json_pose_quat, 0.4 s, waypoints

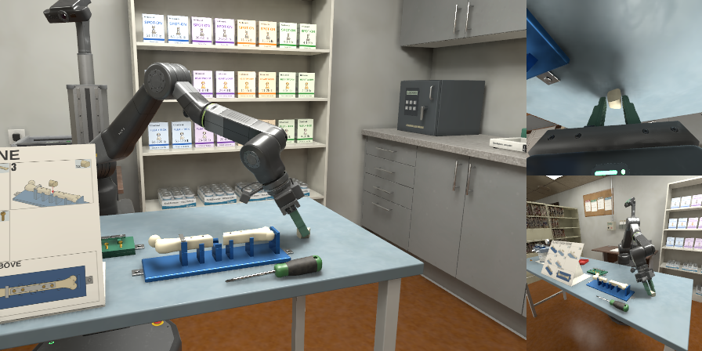R 638 501 874, 15 47 -87, -96 29 0, 28. Base. Camera 1522 51 1227, -91 35 -21, 36 93 1
{"arm": {"position": [0.638, 0.501, 0.874], "rotation": [0.207, -0.577, 0.775, 0.152], "gripper": 0.028}, "base": [0.000, 0.000, 0.000]}

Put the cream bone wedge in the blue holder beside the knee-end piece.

{"arm": {"position": [0.638, 0.500, 0.882], "gripper": 0.019}}
